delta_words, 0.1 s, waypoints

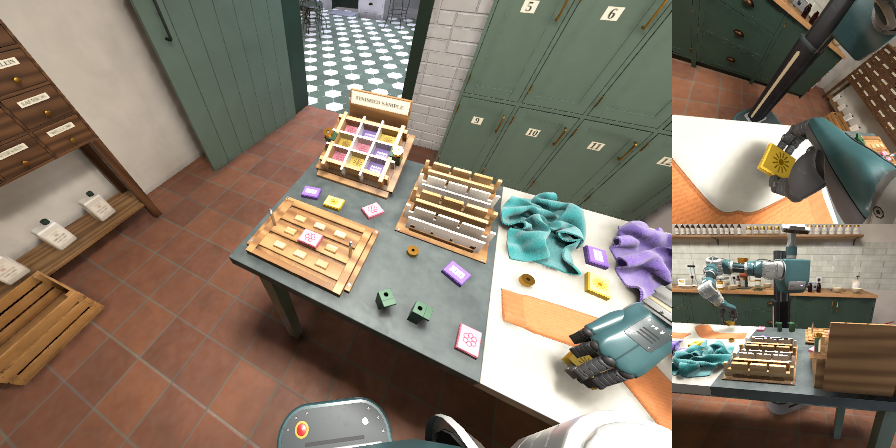R 444 501 81, -2 100 -3, -87 -3 -48, 37, tips 15 19 124, 23 71 125, 6 71 125, -10 40 63, -20 35 58. Base. Camera 553, 0 78 63, 100 0 0

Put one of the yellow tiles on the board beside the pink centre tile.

R left 33 up 11 away 33 cw 10 close 15t501517497i499492498m500493498r500500500l501500500 B500500500
